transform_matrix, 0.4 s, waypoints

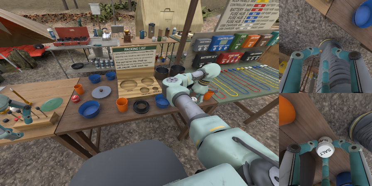R 463 -532 34, -1 1 -100, -35 94 1, 45, tips 0 -31 146, 26 15 146, -26 15 146. L 353 330 241, 0 0 -100, 86 -50 0, 40, tips 0 28 147, 24 -14 147, -24 -14 147. Base. Head -15 42. Camera 106 -21 535, 71 -19 -67, -26 -97 0
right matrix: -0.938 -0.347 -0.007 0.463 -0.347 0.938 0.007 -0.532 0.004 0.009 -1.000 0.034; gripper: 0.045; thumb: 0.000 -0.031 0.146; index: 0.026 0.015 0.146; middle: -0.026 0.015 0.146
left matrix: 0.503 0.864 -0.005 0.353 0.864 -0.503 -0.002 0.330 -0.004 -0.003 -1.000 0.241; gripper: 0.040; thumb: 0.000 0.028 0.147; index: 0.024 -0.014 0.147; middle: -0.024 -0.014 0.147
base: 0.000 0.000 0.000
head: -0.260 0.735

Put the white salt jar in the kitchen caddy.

right matrix: -0.938 -0.347 -0.007 0.463 -0.347 0.938 0.007 -0.531 0.004 0.009 -1.000 0.047; gripper: 0.030; thumb: 0.000 -0.024 0.144; index: 0.016 0.010 0.142; middle: -0.016 0.009 0.143
left matrix: 0.503 0.864 -0.004 0.353 0.864 -0.503 -0.002 0.330 -0.004 -0.003 -1.000 0.241; thumb: 0.000 0.027 0.147
